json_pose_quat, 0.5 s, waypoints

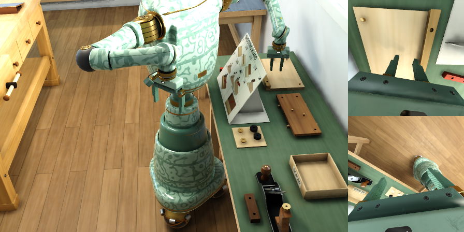R 329 -380 299, -1 0 -100, -99 -15 1, 110. L 262 454 71, 0 -1 -100, -80 -60 0, 37. Base. Camera 1265 -1197 1157, -60 54 -59, 69 72 -4
{"right": {"position": [0.329, -0.380, 0.299], "rotation": [0.004, 0.759, -0.651, -0.004], "gripper": 0.110}, "left": {"position": [0.262, 0.454, 0.071], "rotation": [0.003, 0.894, -0.447, 0.001], "gripper": 0.037}, "base": [0.000, 0.000, 0.000]}

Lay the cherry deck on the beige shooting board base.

{"right": {"position": [0.329, -0.380, 0.298]}, "left": {"position": [0.373, 0.408, 0.076], "rotation": [-0.002, 0.843, -0.538, 0.002], "gripper": 0.094}}
